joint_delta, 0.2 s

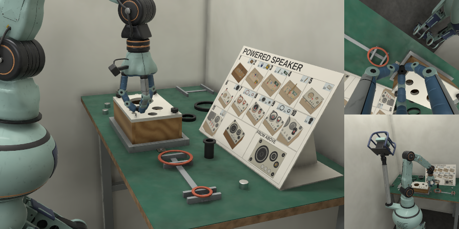R joints 39 1 127 9 44 -137, 259 -213 143, 1 -1 -100, -4 100 -1, 15, tips 0 -15 146, 14 8 147, -13 8 146. Torso joints 209. Base. Camera -30 -1246 481, 33 89 -32, 94 -34 0

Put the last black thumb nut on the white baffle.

R446474525496498362485t500512494i483489490m515493491 B500500500
